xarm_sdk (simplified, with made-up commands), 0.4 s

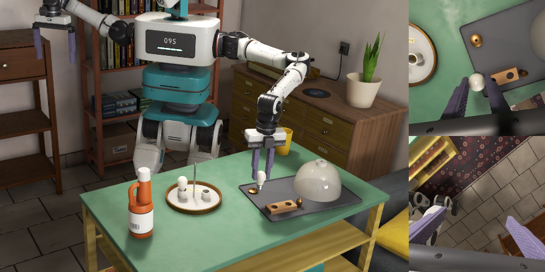R 279 -424 374, 0 0 -100, 0 -100 0, 128. L 505 436 121, 0 0 -100, -44 90 0, 34. Base. Camera 1951 534 914, -89 -19 -42, -23 97 5
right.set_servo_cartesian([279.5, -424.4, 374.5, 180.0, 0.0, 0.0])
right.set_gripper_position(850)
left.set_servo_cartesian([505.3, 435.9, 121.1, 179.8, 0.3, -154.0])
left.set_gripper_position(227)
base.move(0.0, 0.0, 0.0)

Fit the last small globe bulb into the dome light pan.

right.set_servo_cartesian([279.4, -424.3, 374.6, 180.0, 0.0, 0.0])
left.set_servo_cartesian([516.2, 345.4, 123.9, 180.2, 0.0, -108.6])
left.set_gripper_position(188)
